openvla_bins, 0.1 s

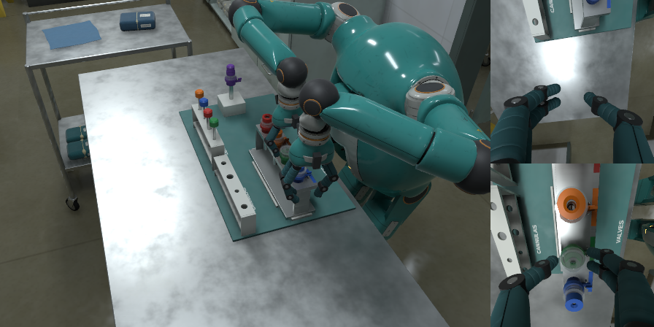R 112 -38 1251, 1 76 66, 94 -23 26, 42, tips 0 -30 145, 12 30 147, -12 30 147. L 130 61 990, -1 76 65, 99 -9 11, 34, tips 0 26 145, 12 -25 147, -12 -25 146. Base. Camera 945, 0 -76 -65

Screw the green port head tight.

128 128 127 127 94 100 88 128 128 128 128 128 128 128 128 128 128 128 128 128 128 128 69 128 128 128 128 128 128 128 128 128 128 128 128
